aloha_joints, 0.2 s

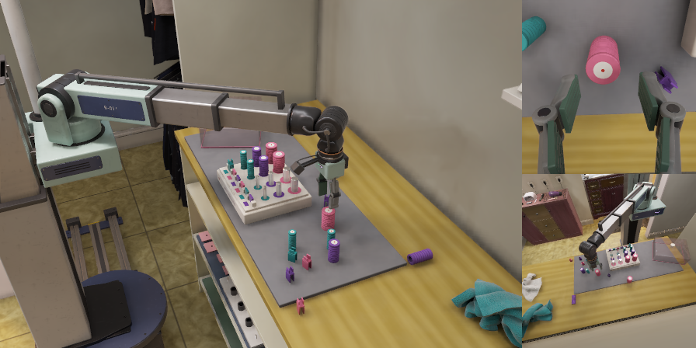R joints 43 93 173 173 0 -93 -43, 640 -546 973, 0 1 -100, -1 100 1, 52. Torso joints 668. Base. Camera 71 -1564 1854, 29 77 -57, 93 -37 -3
[0.747, 1.623, 0.173, 0.173, 0.002, -1.629, -0.753, 0.55, 0.668, 0.000, 0.000, 0.000]

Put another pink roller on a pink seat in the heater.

[0.752, 1.612, 0.175, 0.175, -0.001, -1.613, -0.757, 0.55, 0.668, 0.000, 0.000, 0.000]
